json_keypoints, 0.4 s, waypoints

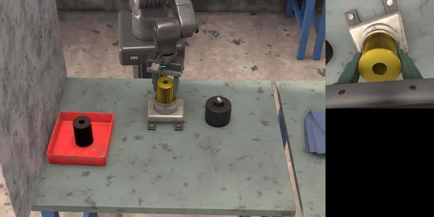R 531 29 114, 0 0 -100, -32 -95 0, 56. Camera 1910 -61 1221, -76 4 -65, 6 100 -1
{"arm": {"points": [531.0, 28.5, 233.6, 542.7, 64.9, 113.7, 518.4, -7.5, 113.6]}}

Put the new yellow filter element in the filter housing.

{"arm": {"points": [531.2, 28.6, 211.9, 542.2, 62.5, 91.9, 519.6, -4.9, 91.9]}}
